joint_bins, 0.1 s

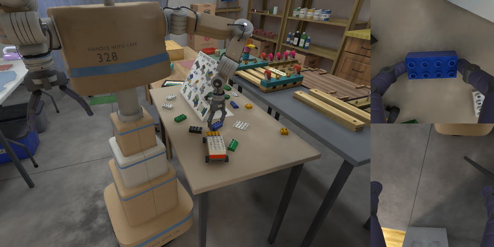R joints -42 144 58 126 -67 29 85, 319 -260 306, 0 0 -100, 0 100 0, 126, tips 0 -74 146, 0 74 147. L joints 74 63 -115 119 -57 -25 62, 237 366 19, 0 0 -100, -20 98 0, 60, tips 0 38 146, 0 -39 147. Torso joints 532. Base. Camera 934 -205 604, -73 41 -54, 50 86 -3

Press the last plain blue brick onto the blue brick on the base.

128 128 128 128 128 128 128 255 128 128 128 128 128 128 133 128 130 134 121 128 134 86 128 119 124 128 141 121 128 128 128 128
